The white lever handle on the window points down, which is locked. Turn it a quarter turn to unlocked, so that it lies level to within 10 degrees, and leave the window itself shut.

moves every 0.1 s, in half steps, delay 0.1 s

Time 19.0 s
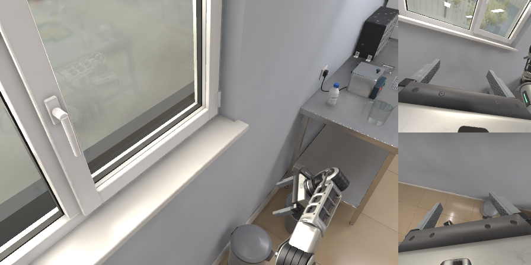C542 R564724410435573522527495596110e558694340 L506719210443507582582495557110e594760167

hold
R500496500 L500496500
R500488500e500488500 L500488500e500488500
R500476500e500474500 L500476500e503474500
R500464500e500462500 L500464500e503462500
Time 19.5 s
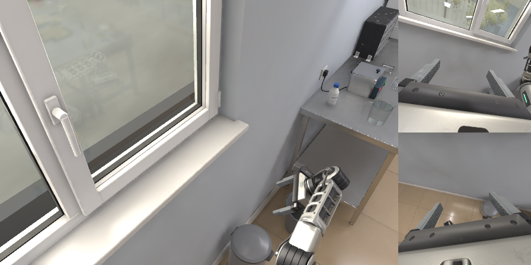C542 R564722410435573522527495596110e559694340 L506717210443507582582495557110e594759167

R500454500e500458500 L500454500e497458500
R500446500e503456500 L500446500e490458500
R500452500e502458501 L500450500e494458501
R500458500e500460500 L500458500e500458500
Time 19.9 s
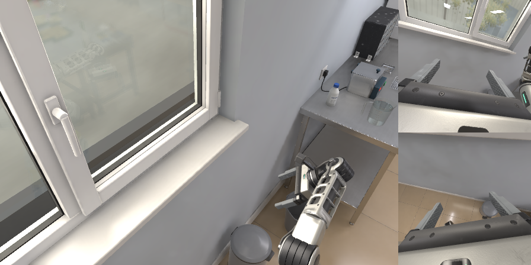C542 R564711410435573522527495596110e559685340 L506706210443507582582495557110e593750167

R500464500e500460500 L500462500e503460500
R500462500e500460500 L500462500e502462501
R500460500e500460500 L500460500e500460500
R500458500e500460500 L500458500e498460499
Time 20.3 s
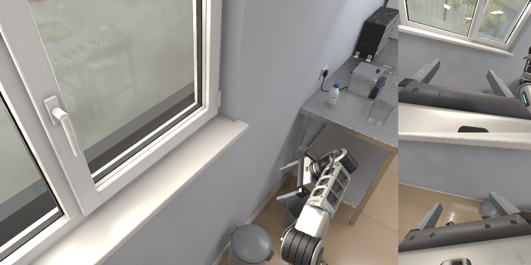C542 R564703410435573522527495596110e559676340 L506698210443507582582495557110e593741167

R500462500e500460500 L500462500e500460500
R500462500e500460500 L500464500e503460500
R500458500e500460500 L500460500e500460500
R500460500e500460500 L500460500e500460500
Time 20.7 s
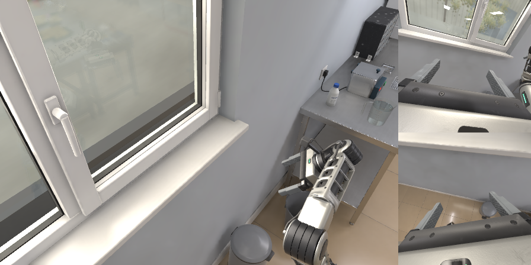C542 R564694410435573522527495596110e559667340 L506689210443507582582495557110e593733167

R500460500e500460500 L500460500e500460500
R500462500e500460500 L500462500e500460500
R500462500e500460500 L500462500e502460501
R500468500e498460499 L500468500e506460499
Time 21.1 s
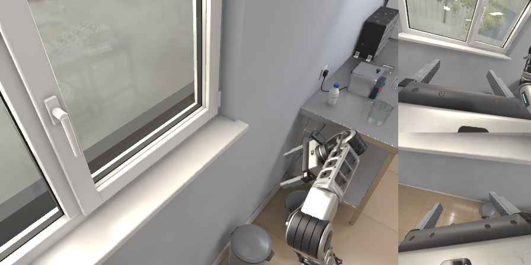C542 R564685410435573522527495596110e559658340 L506680210443507582582495557110e593724167

R500480500e497466500 L500478500e510466500
R500492500 L500492500
hold
hold
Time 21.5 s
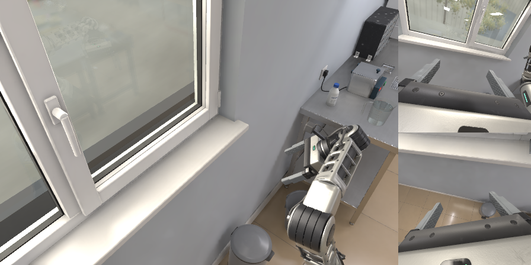C542 R564682410435573522527495596110e558652340 L506677210443507582582495557110e594717167

hold
hold
hold
Re486504512
Re471508523
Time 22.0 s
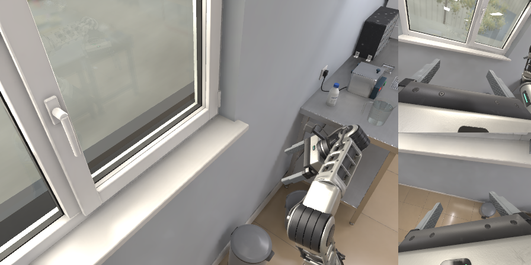C542 R564681410435573522527495596110e558652340 L506677210443507582582495557110e594717167

R497500500e470510522
R485494496502500504500e483508499
R467488489504502508500e487510477
R438478481506504512500e477522459
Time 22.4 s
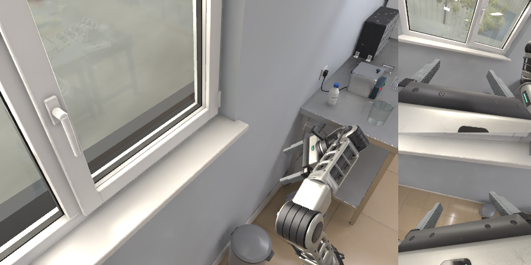C542 R562681409434572523527495596110e553654343 L506677210443507582582495557110e594717167

R412470476508504519500
R400466472508504522500
R398464470510506523500
R398464470510506523500e443560460
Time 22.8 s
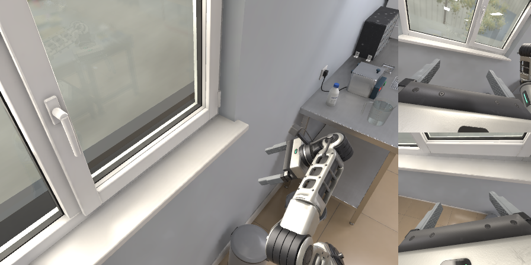C542 R543674404426561529531493595110e547660332 L506677210443507582582495557110e594718167

R398464470510504523500e431572478
R400464474511504524500e439574480
R404464472510504526460e452572474
R406464471510506526460e457574476
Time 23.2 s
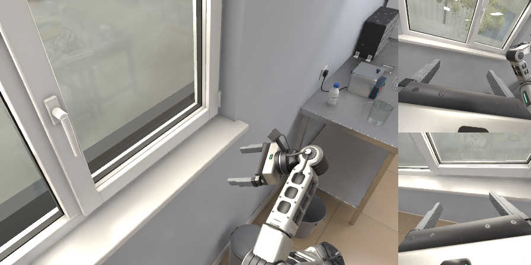C542 R521667398418545536537492593110e534675325 L506677210443507582582495557110e594718167

R407464472510506523460e455580489
R407466472510504523476e452584505
R410466475511504524500e455586515
R412466476511506524500e461584523
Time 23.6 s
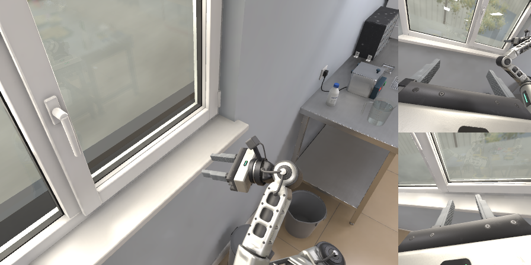C542 R501659392414527543542492590050e524692323 L506677210443507582582495557110e594717167

R413466474510506526500e466584529 L500500500
R413466474510504526500e470576540
R415466476510504523500e478566534
R419468476510506523500e490550515
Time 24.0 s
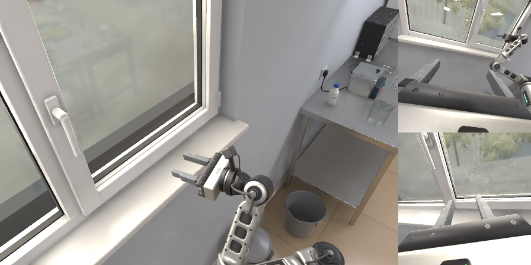C542 R482652387412508548547493588050e517710330 L506676210443507582582495557110e594718167

R420468475511506524500
R422468473511504524500
R425466476511504524500
R426468477511506524500
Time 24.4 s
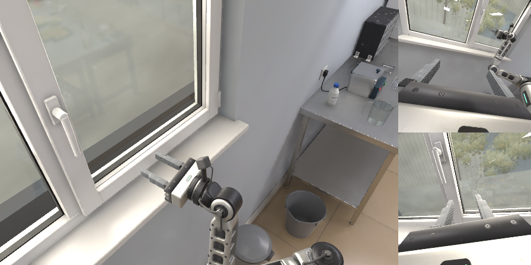C542 R464645381415489551552494585050e515719331 L506677210443507582582495557110e594718167

R426470477511506524500
R428470478511506524500
R432470479510506523500
R439474480508504522500
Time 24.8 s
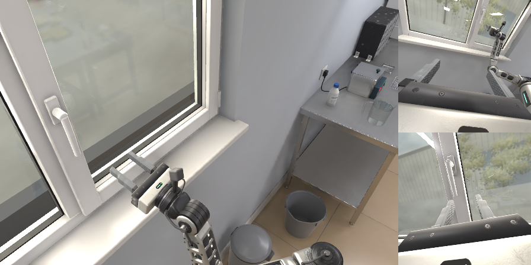C542 R448639377420471553556497583050e515722333 L506677210443507582582495557110e594718167

R448478482508504519500
R464484487507502513500
R479490491504500508500
R491494495502500504500
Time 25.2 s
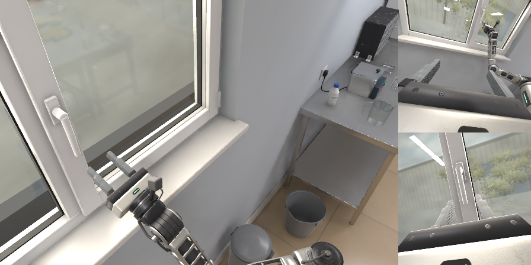C542 R438635373426459553558500581050e514720336 L506677210443507582582495557110e594718167

hold
hold
hold
hold
R484500513500502500500
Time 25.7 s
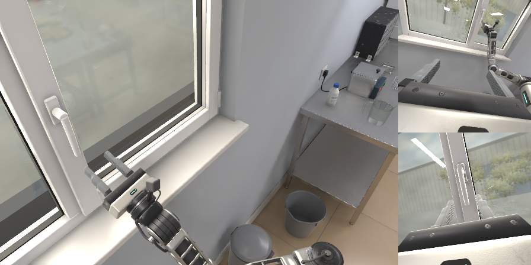C542 R438634373426458553558500581050e514719336 L506677210443507582582495557110e594718167

R466498524
R447496537500502500500
R438492543500504500500
R442492541
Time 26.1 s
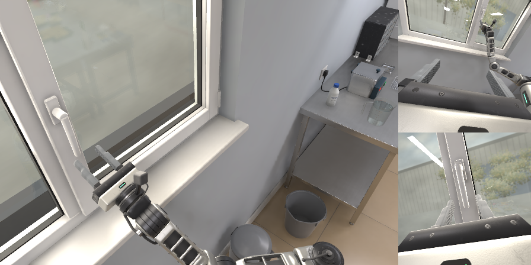C542 R429633379427458554560500580050e513715341 L506677210443507582582495557110e594718167

R454494532500502500500
R469496524
R480498515
hold
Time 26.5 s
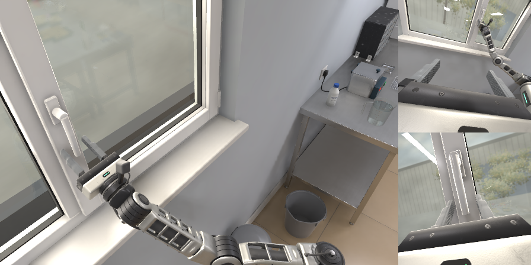C542 R420632386429458556562500579050e514703350 L506677210443507582582495557110e594718167

hold
hold
R498500499500500500460
R500500500500500500460
R502500501500502500460
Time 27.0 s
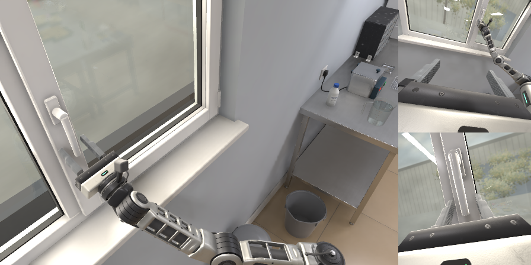C542 R420632386428458555561500579041e515701351 L506677210443507582582495557110e594718167

hold
R500500503
hold
hold
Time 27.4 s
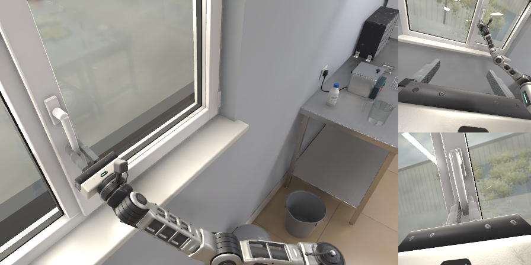C542 R419632386429458556561500579017e515701351 L506677210443507582582495557110e594718167

hold
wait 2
R505500507502502497500
R508500512507502491500
R518498525518506484500
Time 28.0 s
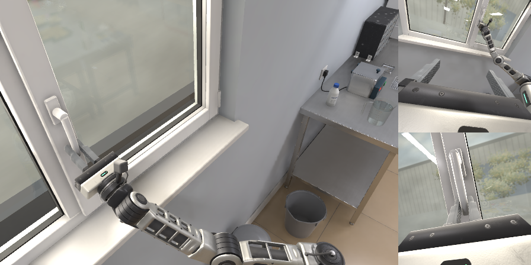C542 R420632385428458555561499579017e515701351 L506677209443507582582495557110e594718167

R527494540527510476500
R537490550531514474500
R539484554533514475500
R539478554534516476500
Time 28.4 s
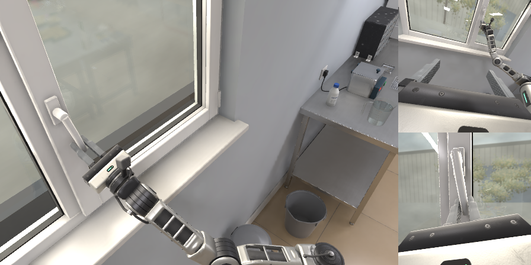C542 R423632389424461551562477575017e514705350 L505677209443507582582495557110e594718167

R537474553536516477500e500502536
R537470550536514480500
R537466547538514481500
R534462545538514481500
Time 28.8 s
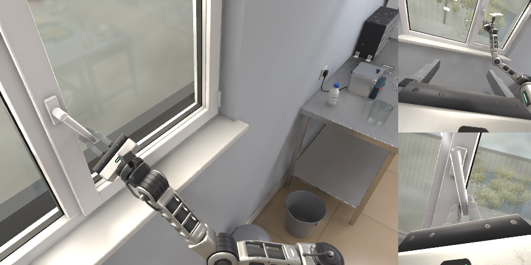C542 R427630394420464548560451564017e514706354 L505677209443507582582495557110e594718167

R532458543538514481500
R529454541539514483500
R527452540540512486500
R524450534540510486500
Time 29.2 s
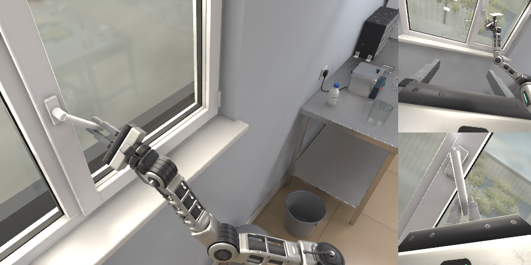C542 R430625399417467545554429546017e514704360 L506677209443507582582495557110e594718167

R521450532540510486500e514458521
R519448528540510486500e515452510
R516446525538508487500e519446508
R514446521540508488500e522444505
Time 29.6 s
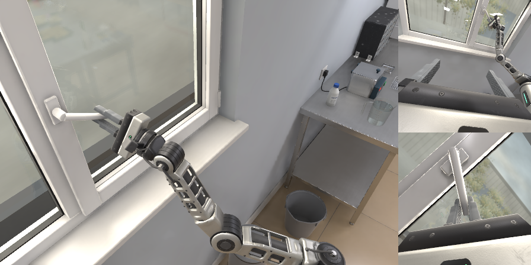C542 R433619402414469541543413524017e516698363 L506677209443507582582495557110e594717167

R511446519539508490500e526440506
R509444515539508490500e531434509
R506444512539506490500e537430514
R504448508536504493500e542428518
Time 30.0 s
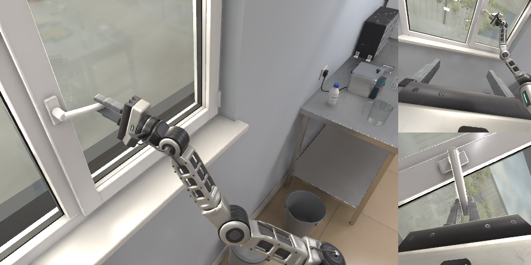C542 R434612404411471535531405499017e520688364 L506676210443507582582495557110e594718167

R501452506529504495500e548430523
R501460506521502499500e547440525
R500470503515502504500e538456520
R500476503508500506500e526474516
